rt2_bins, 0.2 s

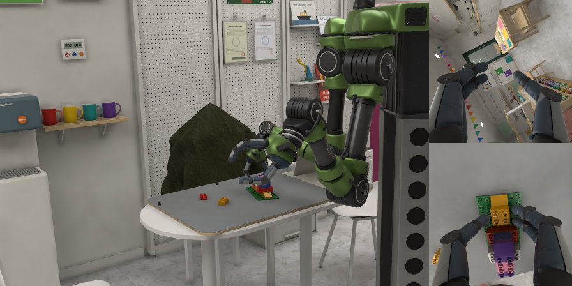R 393 -459 794, -3 -2 -100, -97 -25 3, 39, tips 0 -28 145, 12 28 147, -12 28 146. L 491 550 1113, 91 28 -29, -39 38 -84, 43, tips 0 30 145, 12 -29 146, -12 -29 146. Base. Camera 512 1730 1422, 3 -98 -20, -100 -2 -4

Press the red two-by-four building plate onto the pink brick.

0 128 128 138 128 128 128 172 128 127 128 128 128 128 128 128 128 128 128 128 128 128 128 168 128 128 128 128 128 128 128 128 128 128 128 128
